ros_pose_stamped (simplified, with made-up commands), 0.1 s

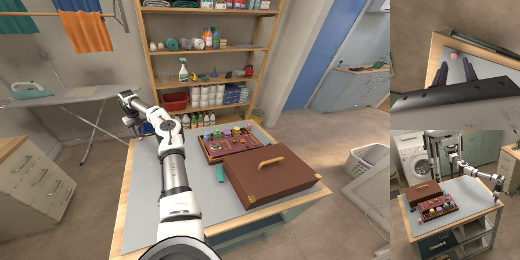R 917 146 70, 0 0 -100, 53 -85 0, 35. Base. Camera 253 -21 568, 75 -20 -62, -26 -97 0
pose: {position: {x: 0.9168, y: 0.1457, z: 0.0701}, orientation: {x: -0.962, y: -0.274, z: 0.001, w: 0.002}}
gripper: {position: 0.0353}
base: {forward: 0.0000, left: 0.0000, turn_left: 0.000}

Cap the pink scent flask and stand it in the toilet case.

pose: {position: {x: 0.9194, y: 0.1475, z: 0.0606}, orientation: {x: -0.963, y: -0.268, z: -0.002, w: 0.003}}
base: {forward: 0.0001, left: -0.0002, turn_left: 0.000}
